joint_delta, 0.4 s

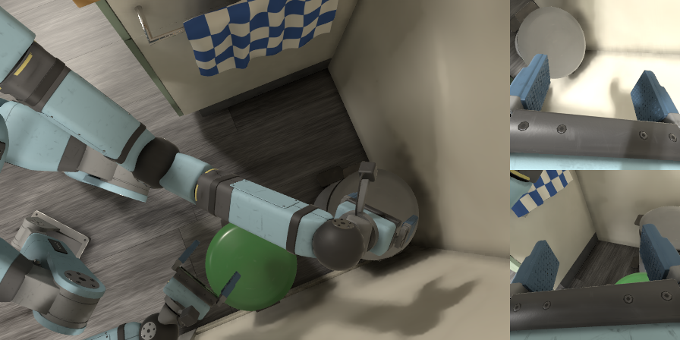R joints 17 11 -42 98 -96 35 -57, 520 82 654, 26 96 -7, 96 -27 -8, 94. L joints 41 -9 0 79 141 89 85, 773 292 745, 46 50 -73, 88 -11 47, 94. Torso joints 73. Camera 570 187 1504, -6 11 -99, 92 39 -1

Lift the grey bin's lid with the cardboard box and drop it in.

R500500500500499500501500 L502498499502498505498500
